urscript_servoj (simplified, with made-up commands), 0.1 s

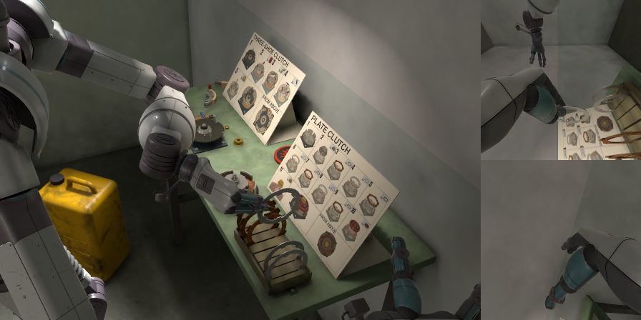R joints 22 34 32 95 79 -52 62, 700 -600 1231, 66 74 11, 74 -62 -24, 119, tips 21 -14 152, 30 130 154, 6 130 155. L joints 63 17 -87 125 -14 -73 12, 527 -221 1075, 87 4 -49, -18 95 -24, 0, tips 21 -50 152, 26 -64 154, 9 -54 80. Torso joints 561. Camera 264 -1004 1827, 21 77 -61, 96 -26 0
right: servoj([0.3774, 0.5949, 0.5502, 1.6530, 1.3738, -0.9128, 1.0798])
right: rq_move(0)
right: set_thumb([0.021, -0.014, 0.152])
right: set_index([0.030, 0.130, 0.154])
right: set_middle([0.006, 0.130, 0.155])
left: servoj([1.0938, 0.3005, -1.5153, 2.1746, -0.2407, -1.2732, 0.2168])
left: rq_move(255)
left: set_thumb([0.021, -0.050, 0.152])
left: set_index([0.026, -0.064, 0.154])
left: set_middle([0.009, -0.054, 0.080])
set_torso([0.561])

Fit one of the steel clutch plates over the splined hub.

right: servoj([0.3779, 0.5956, 0.5500, 1.6555, 1.3722, -0.9128, 1.0823])
left: servoj([1.1671, 0.3291, -1.5166, 2.2287, -0.1089, -1.3296, 0.1187])
left: set_thumb([0.026, -0.081, 0.137])
left: set_index([0.031, -0.033, 0.138])
left: set_middle([0.009, -0.055, 0.079])
